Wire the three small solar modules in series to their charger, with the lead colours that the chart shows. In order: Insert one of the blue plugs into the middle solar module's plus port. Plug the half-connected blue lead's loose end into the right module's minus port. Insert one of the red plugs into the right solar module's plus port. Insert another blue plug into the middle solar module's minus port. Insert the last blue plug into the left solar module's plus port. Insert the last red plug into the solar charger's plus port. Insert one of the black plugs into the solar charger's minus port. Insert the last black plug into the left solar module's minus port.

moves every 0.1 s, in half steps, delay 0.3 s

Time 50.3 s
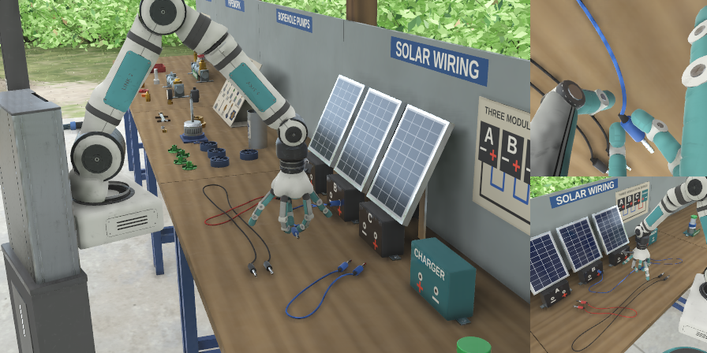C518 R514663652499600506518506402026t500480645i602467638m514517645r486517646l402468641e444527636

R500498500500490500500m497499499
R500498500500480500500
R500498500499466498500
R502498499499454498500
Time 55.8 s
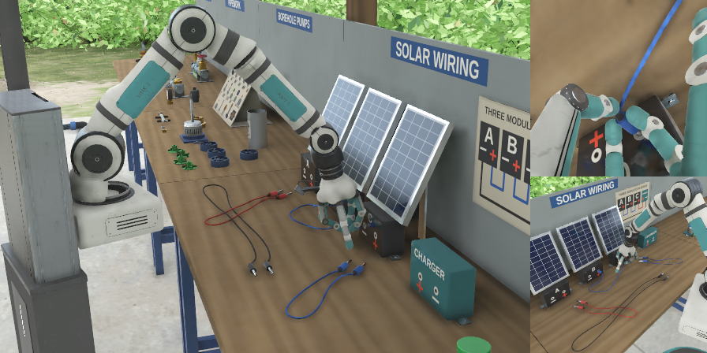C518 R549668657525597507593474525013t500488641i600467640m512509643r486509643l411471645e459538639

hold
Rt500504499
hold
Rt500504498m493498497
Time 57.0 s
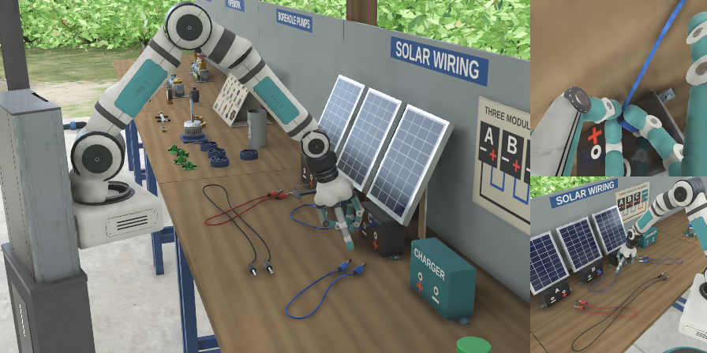C518 R549667657535593510590464524004t500492640i595469642m510504641r489505641l410471645e457536639

R520496503t500505498i499500500m492499498r505503500l497499499
R525496504t500502500i503499498m494502500r503506502l494498497
R528496505t500498502i506498496m496505502r501509504l493498496
R526498506t500496503i509497495m497507503r500510505l491497495
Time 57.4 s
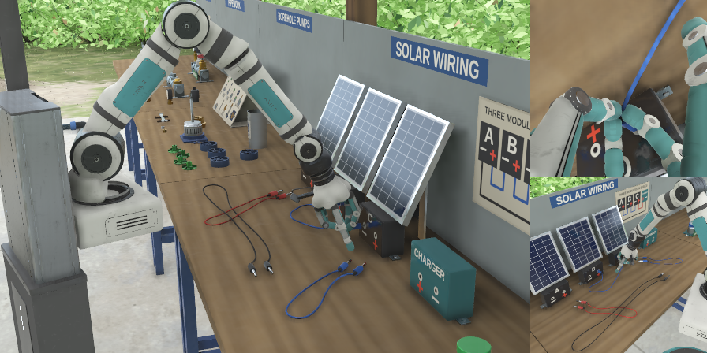C518 R549667657540591512588459524002t500492640i592470644m510504641r492501639l411471645e457535638

R523496505i509497494r501509505l491497495
R523496505i508498495l492497495
R525496504500500496500t500499501i506498496l494498496
R526500506m496507503
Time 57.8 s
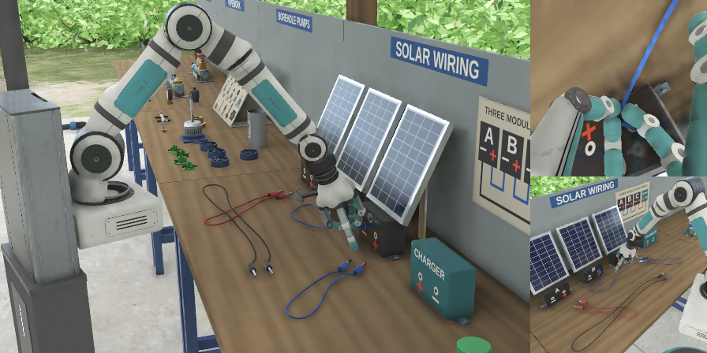C518 R552667658540591512588459524005t500489643i598468640m511502642r490501640l402468640e458536639

R526502506t500502499m495507502r503510504l499500499
Rt500503500r503511505l499500499
R525504504
Rt500505499i499500501m495507502r504510504l501500500
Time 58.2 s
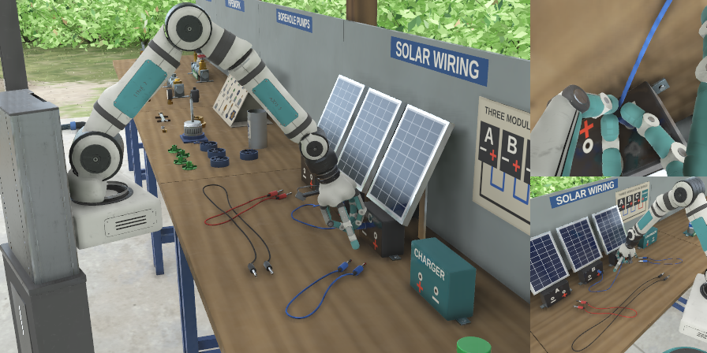C518 R553667658540591511588458524008t500486644i605466636m511501641r489499639l395466636e458537639

hold
R523504505t500506497i498501501m496504501r503508503l502500501
R514504501t500501499i501500499m499508503r500511505l498499499
R502506499t500493501i506498495m504514504r496517506l494498496
R491506496t500486503i509497493m507519505r492521507l492498494
R480504493t500485503m507519505r491522508l493498494
R477500492t500491502i504499496m504516503r493521506l496499496
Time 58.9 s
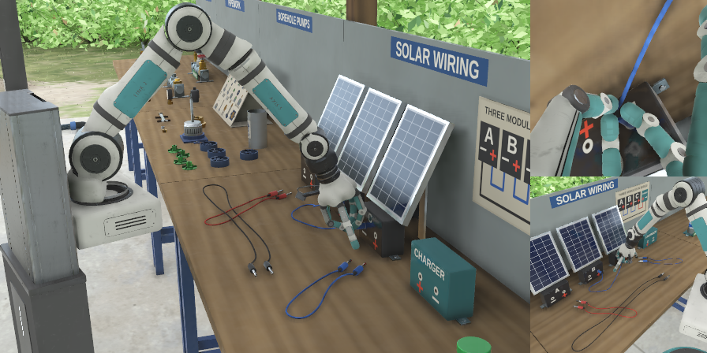C518 R552667658540591511588458524007t500486644i603466637m511501641r489499639l396466636e458537639

R478494494t500497500m501507501r499510502
R478490494m499502500r501503500
R476486493501500502500t500499500m500500499r501500500
R466474491497498511500i502499498
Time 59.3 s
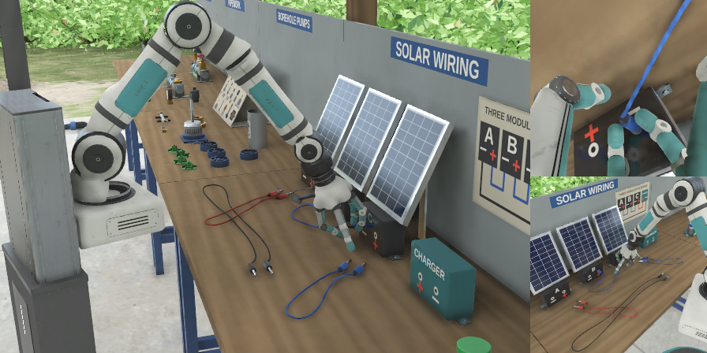C518 R550668657541590511587457524039t500472647i612463630m517521647r482520647l388464630e456535638

R454464495494496522500t500498500i502499498m501501500
R440456515490494528500t500497500m501502501r499501500
R428456539491490533500t500498500i504499496
R433466569490486528500t500498500m501502500
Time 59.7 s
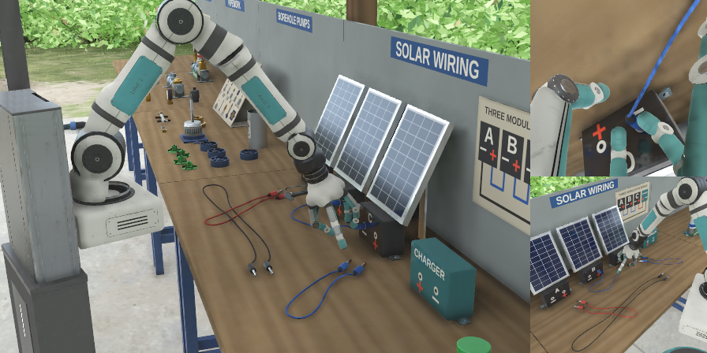C518 R544665656538592511588460524043t500471647i609465633m517524646r482524647l387463629e452532638

R444478590494484522500m501501500
R454490603494484515500
R459496605495484512500
R463498607496484509500
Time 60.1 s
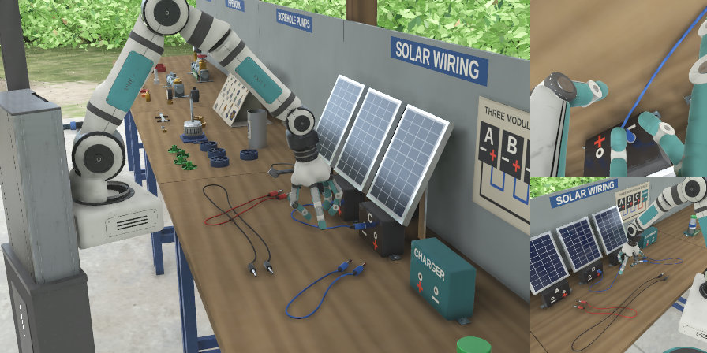C518 R530657664518598507592480533046t500469647i609465633m518525647r482525647l387463629e445528640

R465496606498484508500
R465498606498484508500
R465498603498484508500
R465498603496484509500
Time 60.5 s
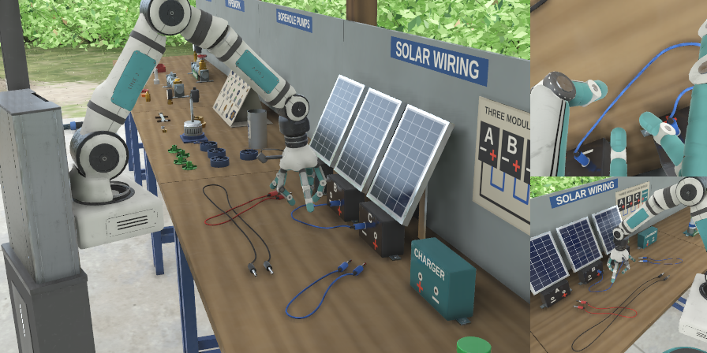C518 R521655686509600504589490544047t500468647i609465633m519526647r481525647l387463629e444529649

R466496605496484509500
R465496606498484508500
R465498603497486506500
R468498595497486506500
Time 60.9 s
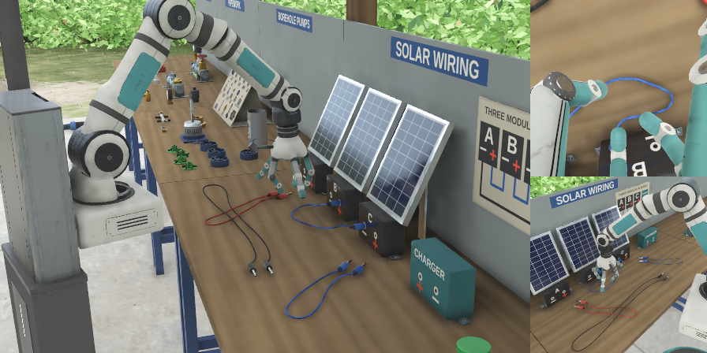C518 R514655709503600501584497554047t500468647i609465633m519526647r481525647l387463629e445533660

R473498583497488506500
R479496562498490505500
R485496540499494503500
R494498517
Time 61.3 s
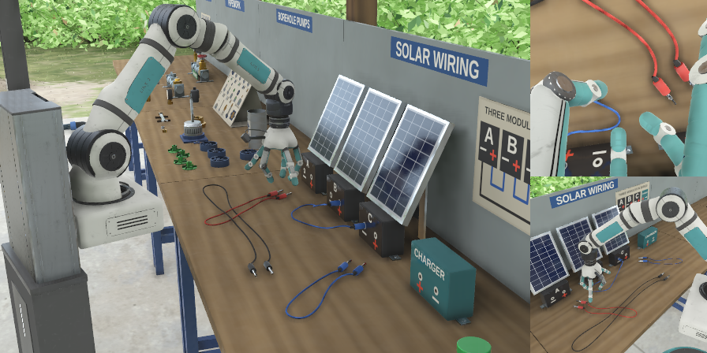C518 R506655731497600497577504563047t500468647i609465633m519526647r481525647l387463629e446540671

hold
hold
hold
R499508498
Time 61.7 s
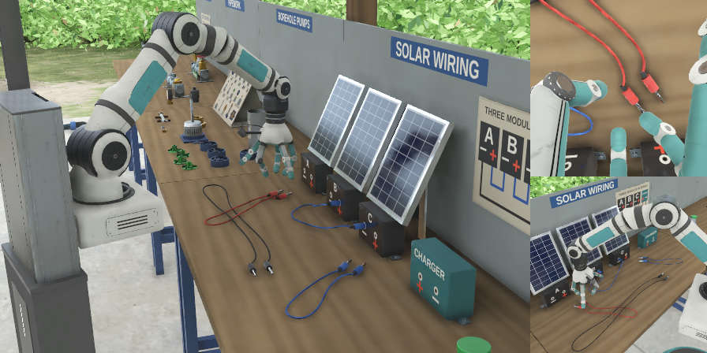C518 R503655741495600495574507567047t500468647i609465633m519526647r481525647l387463629e446544677

R498524496500498500500
R497544495
R499556494500496500500t500502500m499499500r501499500
R499562494
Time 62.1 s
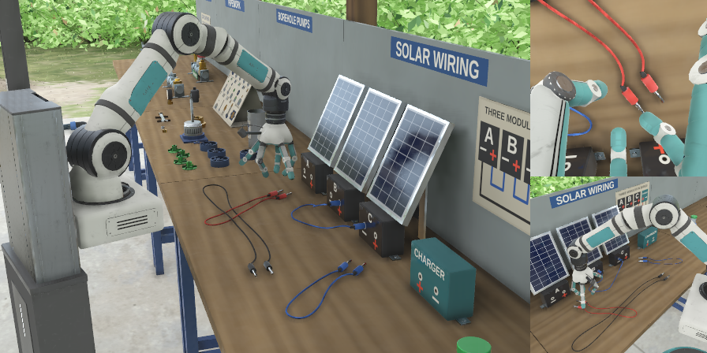C518 R503656741495600496574506567047t500468647i609465633m519526647r481525647l387463629e446544677

R499560494500498500500m499498500r502498500
R498546496r501498499
R499530498t500504498i503499497m497496498r503496498l502501502
R498514496t500501500i504499496m499499500r501498500l500500501
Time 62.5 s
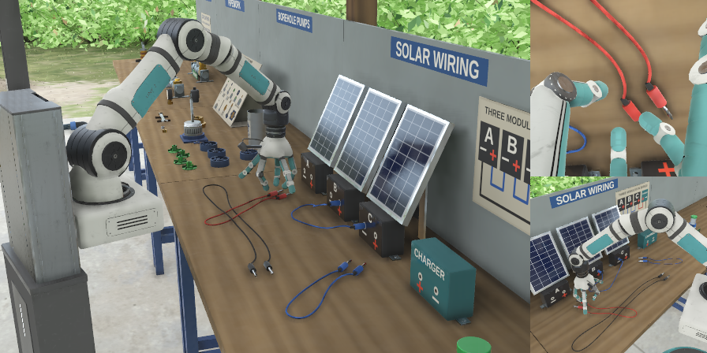C518 R503667741495600495573507568046t500469647i609465633m518525647r482525647l387463629e449549680

R498504496t500504500m497496500r503497500
R499500498r502497501
R499502498t500504500m497496500r503496500
Rt500504500m497496500
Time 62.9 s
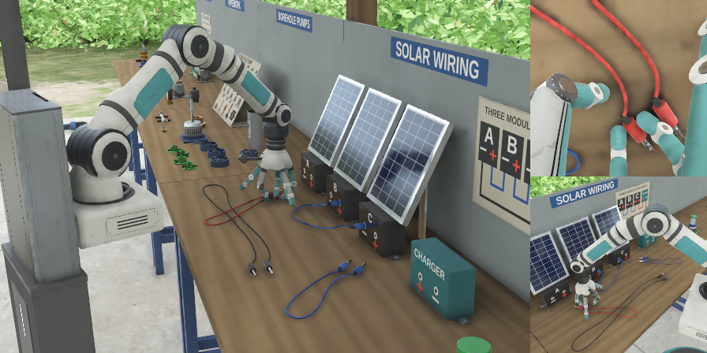C518 R503675741495600495572507569039t500472646i609465633m516522646r484522646l388464630e450552682

Rt500501500m499500500r501500500
Rt500502499i503499497m498498499r502498499l499500499
Rt500504497i500499500m497496497r504496497l502501502
Rt500504498i495501504m497497498l507502506
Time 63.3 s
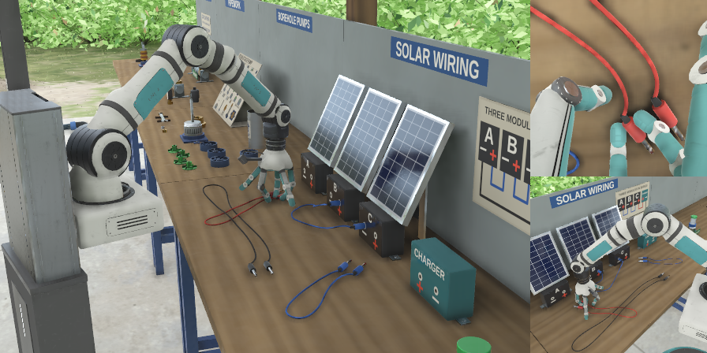C518 R503675741495600496572506569032t500475646i609465633m514519647r486519647l389464631e450552682

R498498496t500501500m498499499r502499499
R500494496t500499501
R501484497
R499470498i498501501
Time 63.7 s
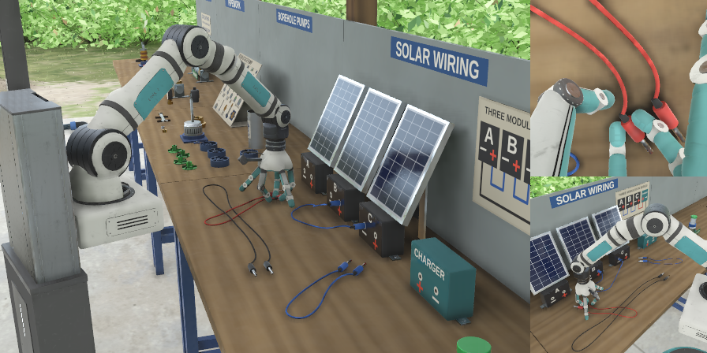C518 R503675741495600495572507569026t500480644i606465635m514517645r486516645l393465634e450552682

R499454498i498501501
R498446496t500501500i498501501m498499500r503499500
R500452496i496501503
R501464497i495502503m497499499r503499499
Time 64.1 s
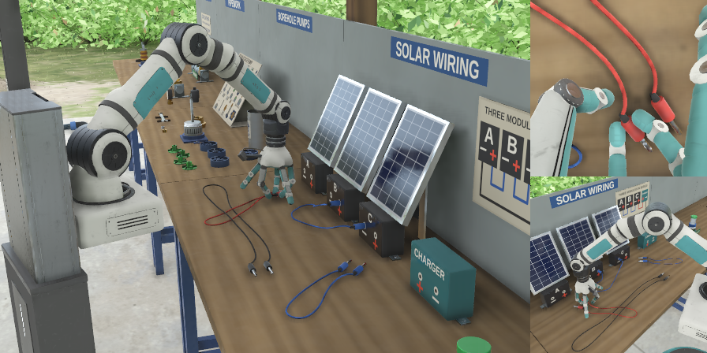C518 R503671741495600495572507569027t500478645i603466637m514517646r486516645l396466637e450551681

R499480498t500501500m497498499r503498499
Ri498501501
hold
hold
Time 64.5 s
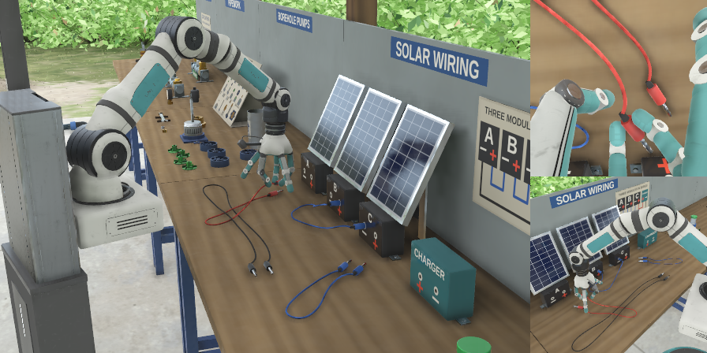C518 R503663741495600495572507569026t500479645i599468640m514517646r487516646l396466637e447547679

hold
R502498483
R504498466500502500500
R509498442502506499500
R512498423502510499500
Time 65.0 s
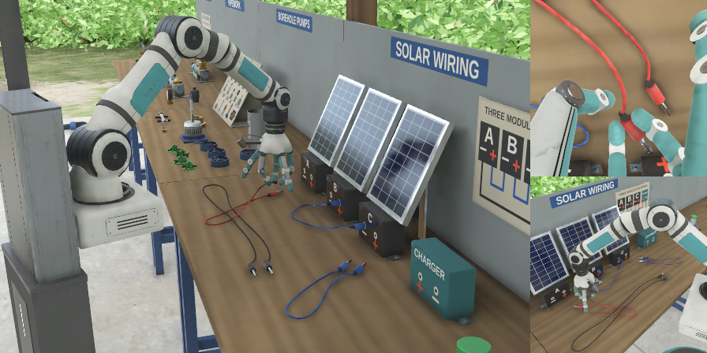C518 R502662741495600495572507569025t500480645i598468641m514516646r487515646l396466637e447546679

R513498404502512499500
R515498394502514499500
R516498388501514497500
R516498388501512497500
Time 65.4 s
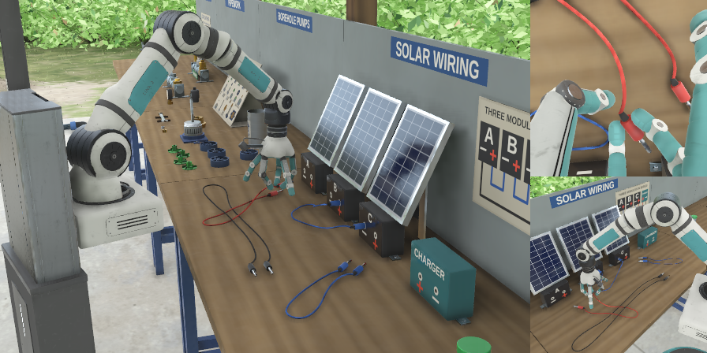C518 R504663730495600496575506566025t500480645i598468641m514516646r487515646l396466637e447542673

R516498391501512497500
R516498391500514500500
R517498390500514500500
R517498390499512498500
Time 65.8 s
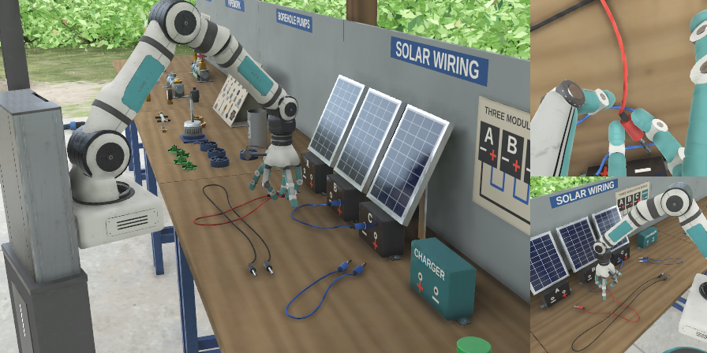C518 R508663707496600498581504558025t500480645i598468641m514516646r487515646l396466637e447535661

R515498389499512498500
R515498389501514497500
R516498391501514497500
R516498393499512498500
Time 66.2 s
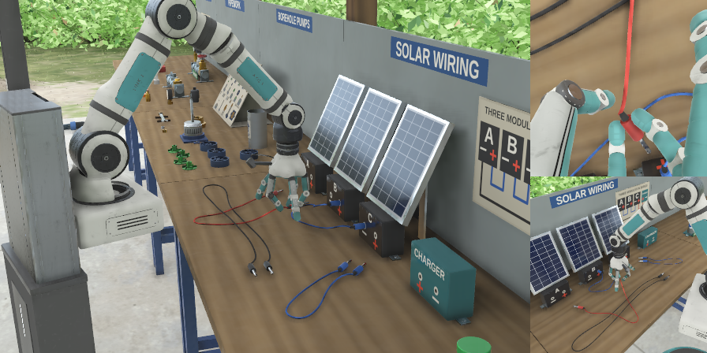C518 R511663687497600499586503551025t500480645i598468641m514516646r487515646l396466637e446531651

R520500395499512498500
R521502402499512498500
R526504410499512498500
R533508423499510498500
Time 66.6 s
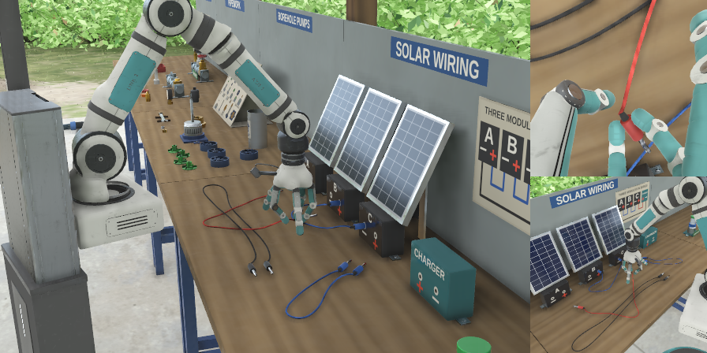C518 R515662661498600500591502542025t500480645i598468641m514516646r487515646l396466637e446529641

R541512446499508498500
R547514465
R542514481499504498500
R532510492
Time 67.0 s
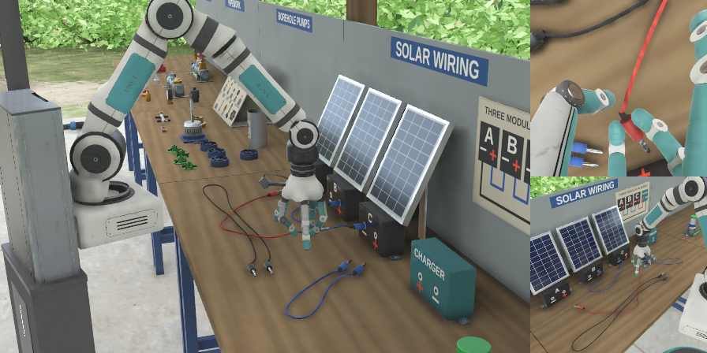C518 R521664642499600500594501534025t500480645i598468641m514516646r487515646l396466637e449530634

R516504496
hold
R500498500
hold
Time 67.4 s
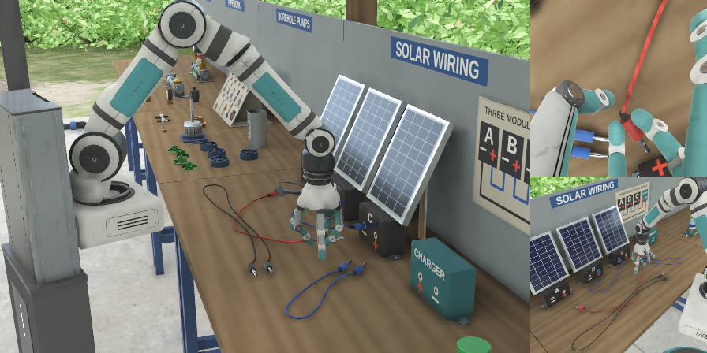C518 R530667637500600500595500531025t500480645i598468641m514516646r487515646l396466637e456534632

hold
hold
hold
R510498497500498500500
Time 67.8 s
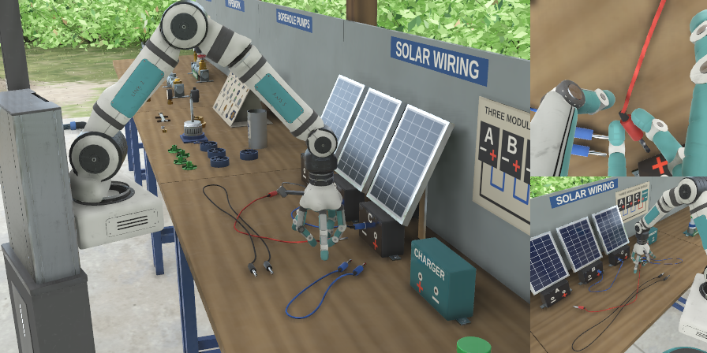C518 R531667637500600500595500531025t500480645i598468641m514516646r487515646l396466637e457535632

R525498495500496500500
R542498497500496500500
R553496501500496500500
R552498503500496500500
R546498505
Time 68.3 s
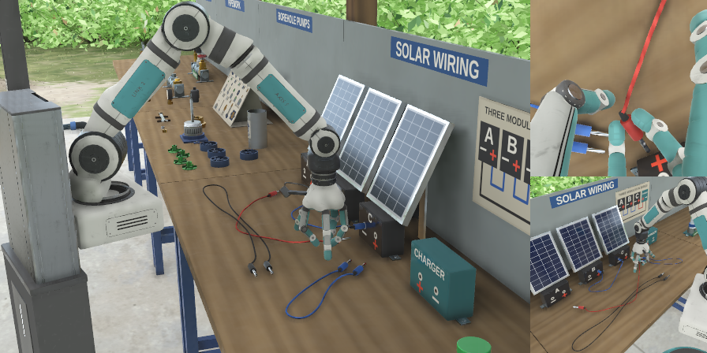C518 R533667637500600500595500532025t500480645i598468641m514516646r487515646l396466637e458536632

R535496506
R524496507501500497500
R519498506
R515498503501502497500
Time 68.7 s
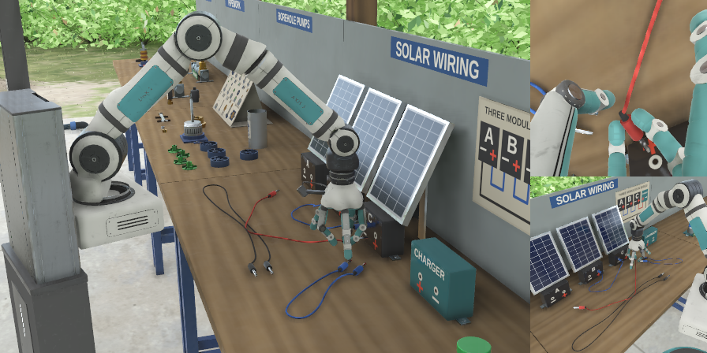C518 R543667637499600500594501535025t500480645i598468641m514516646r487515646l396466637e465542633

R508498502503508489500
R502498504507514480500
R496498502510512472500
R495500498509506470500
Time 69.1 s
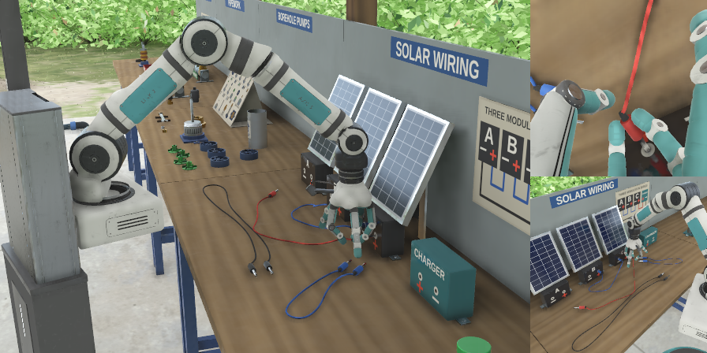C518 R550667639500600500594499534025t500480645i598468641m514516646r487515646l396466637e467544633

R496500497505502479500
hold
hold
hold
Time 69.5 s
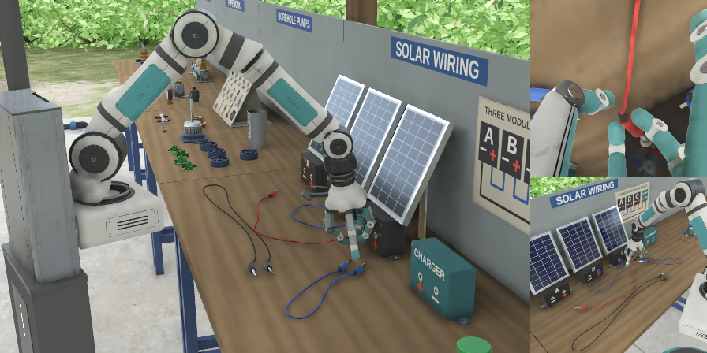C518 R550667639518598505595481526025t500480645i598468641m514516646r487515646l396466637e462539632

hold
hold
R498498501
R496498502
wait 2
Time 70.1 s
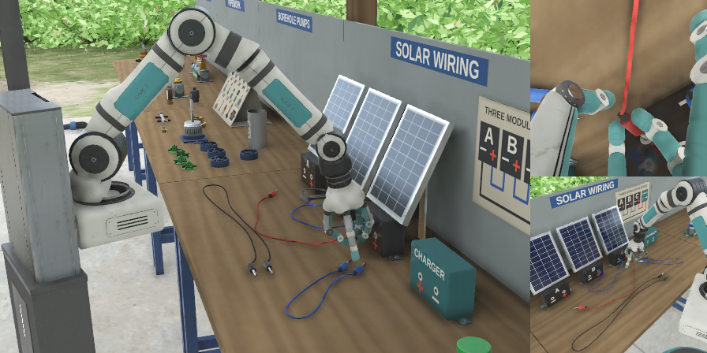C518 R550667639522597506594477526024t500480645i598468641m514516646r487515646l396466637e461538632

hold
R500496500t500501499m496499499r503499499
R503496501t500505497i499500501m494496497r505496497
R507496501501500497500t500508495i497501502m493494495r507494495l502501501
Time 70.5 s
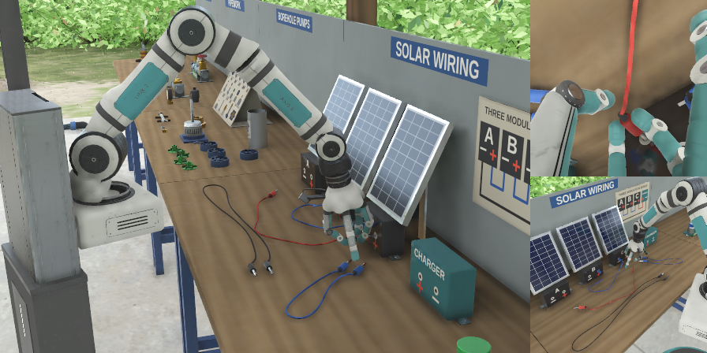C518 R550667639522597506594477526024t500480645i598468641m514516646r487515646l396466637e461538632

R510496501502500495500i495502503l503501502
R513494502t500505498m493495496r507496496l503501502
R513494502501500497500t500502500i496501502r507498498l505502503
R511498503501500497500i496501502m493499498l505502503
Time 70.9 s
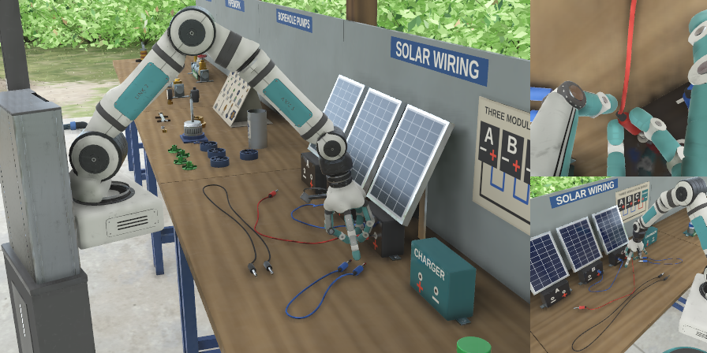C518 R551667640523597506594476526017t500486642i596469642m513512644r487511644l398467638e461538632

R511504503l505502503
R508504502501500497500t500504498i497501501r507499498l505502503
R504502500501500497500m493499498l505501503
R503496501l504501502
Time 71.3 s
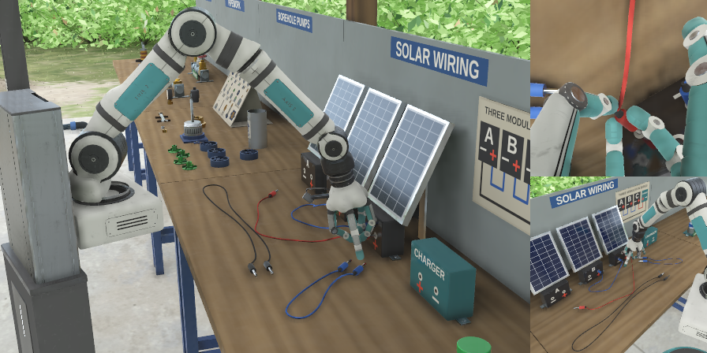C518 R553667640524597507593475526013t500486642i592470644m513509643r488508643l402468641e461539632

R503494501
hold
Rl502501501
hold
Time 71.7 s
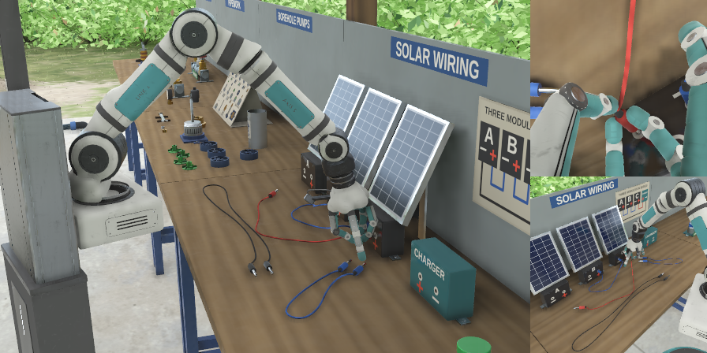C518 R554667641525596507593474526013t500486642i589471645m513509643r488508643l408470644e462539632

Rl502501501
R502496499501500497500t500507497i501500500m491497497r509497497l501500500
R499498498502500492500t500514491i502499499m487491492r513492492l500500499
R497498499505500484500t500516490i501500500m486490491r514490491
R497500499506500481500t500516490r514490490l500499500
R497498499505500484500t500515490i499500500m486490490l500500501
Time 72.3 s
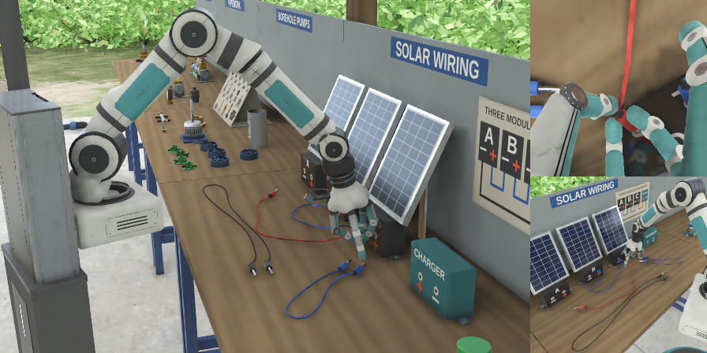C518 R554667641526596507593473526012t500487642i590471645m513508643r488507643l410471645e462539632

R500498500504500486500l501500501
R504498500503500489500i499500500
R510498501501500493500r515490490
R517498502
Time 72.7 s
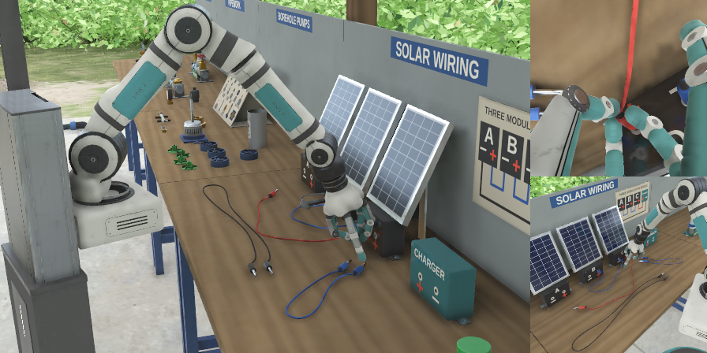C518 R554667641537592511589461525010t500489641i590471645m512507643r488507643l410470645e459537631

R521498505
R525498504t500515490
R526498506
R529498507
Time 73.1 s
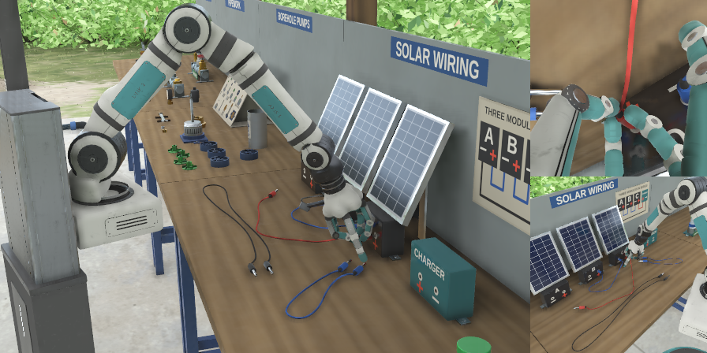C518 R554667641540591511588458525009t500488642i589471645m512506642r488506643l411471645e459537631

R532496508
R534496509
R536498508
R523502505t500514492m488497495r513497494
